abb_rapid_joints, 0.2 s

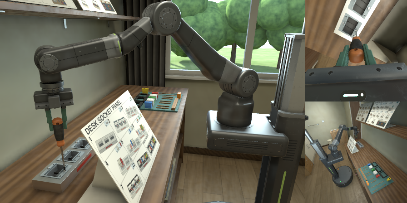R joints -36 63 37 0 79 -89, 669 367 223, 0 0 -100, -82 -57 0, 31. Torso joints 520. Base. Camera 216 979 541, 20 -93 -32, -98 -21 0
MoveAbsJ [-36.4,62.8,37.4,-0.1,79.5,-88.7], vmax, fine, tool0;
g_MoveTo 30.8;
Set_torso [519.8];
Set_base [0.0,0.0,0.0];

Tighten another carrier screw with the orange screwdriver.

MoveAbsJ [-36.4,63.1,37.1,-0.2,79.6,-59.2], vmax, fine, tool0;
g_MoveTo 21.4;
Set_base [0.0,-0.2,0.0];
